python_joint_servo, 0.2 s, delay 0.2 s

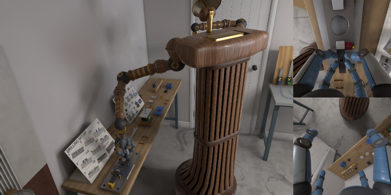R joints 62 104 -78 131 109 -90 25, 497 -229 532, 0 0 -100, 71 71 -1, 195, tips 0 -110 179, 109 0 179, 0 109 179, -109 0 179. L joints 45 76 121 103 -68 -67 111, 47 733 77, 2 -4 -100, 5 100 -4, 28, tips 0 23 177, 26 -5 177, 3 -25 176, -21 4 176. Torso joints 527. Base. Camera -1193 1048 1195, 82 -35 -46, -43 -90 -8
right.servo_j([1.089, 1.819, -1.353, 2.284, 1.899, -1.571, 0.437])
right.gripper.move(0.195)
right.move_thumb(0.000, -0.110, 0.179)
right.move_index(0.109, 0.000, 0.179)
right.move_middle(0.000, 0.109, 0.179)
right.move_ring(-0.109, 0.000, 0.179)
left.servo_j([0.782, 1.322, 2.115, 1.803, -1.195, -1.164, 1.929])
left.gripper.move(0.028)
left.move_thumb(0.000, 0.023, 0.177)
left.move_index(0.026, -0.005, 0.177)
left.move_middle(0.003, -0.025, 0.176)
left.move_ring(-0.021, 0.004, 0.176)
torso.move(0.527)
base.move(0.000, 0.000, 0.000)

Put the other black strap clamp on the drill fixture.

left.servo_j([0.782, 1.310, 2.122, 1.789, -1.186, -1.157, 1.934])
left.gripper.move(0.013)
left.move_thumb(0.002, 0.005, 0.166)
left.move_index(0.002, 0.014, 0.162)
left.move_middle(-0.015, -0.004, 0.163)
left.move_ring(-0.003, -0.014, 0.165)
